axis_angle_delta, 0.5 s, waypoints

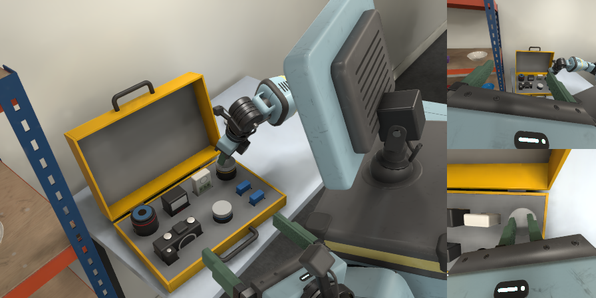R 530 -198 101, 42 -4 -91, -9 -100 0, 24. L 177 300 489, 91 -40 -9, -41 -90 -17, 110. Base. Camera -10 612 961, 42 -63 -65, -87 -49 -8

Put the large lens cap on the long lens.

right position: -0.5 -4.4 4.0; rotation: -0.36 -0.93 0.12 0.5; gripper: 6.4
left position: 0.1 0.0 -0.1; rotation: 0.13 0.99 -0.04 0.1
base: 0.0 0.0 0.0
